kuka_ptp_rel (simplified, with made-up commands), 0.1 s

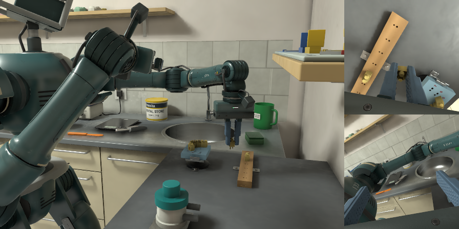R joints 60 31 -24 102 -47 77 -25, 387 -60 365, -32 95 -7, 93 30 -23, 110. L joints 87 28 -77 68 -97 100 -27, 575 189 114, 0 0 -100, -92 -40 0, 15. Torso joints 405. Base. Camera 722 -662 384, -36 91 -22, 93 37 -1

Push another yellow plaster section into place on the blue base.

R: PTP_REL {A1 -0.01, A2 0.00, A3 0.00, A4 -0.05, A5 0.01, A6 0.03, A7 -0.03}
L: PTP_REL {A1 -0.55, A2 2.62, A3 0.66, A4 5.08, A5 0.65, A6 0.65, A7 8.94}
L: GRIP(0.0)
